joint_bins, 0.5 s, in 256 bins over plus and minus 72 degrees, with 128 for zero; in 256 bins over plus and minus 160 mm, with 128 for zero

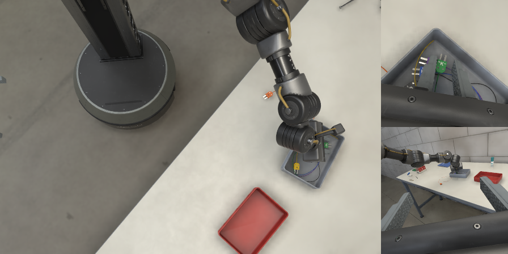R joints 35 41 -26 121 -50 18 -115, 450 -85 1195, 5 100 -7, 100 -5 0, 110. L joints 39 45 -30 48 -29 -68 -67, 561 722 881, 7 66 -74, 99 -10 0, 26. Torso joints 847. Camera 665 311 1855, -20 1 -98, 9 100 -1

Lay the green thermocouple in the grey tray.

128 128 128 128 128 128 128 255 119 133 145 157 111 105 137 60 128
